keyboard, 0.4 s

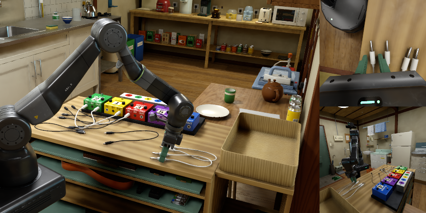R 47 702 1233, -26 97 3, 12 0 99, 29. Base. Camera 720, 2 37 93, 100 -5 0

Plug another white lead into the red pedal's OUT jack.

> f2 x29
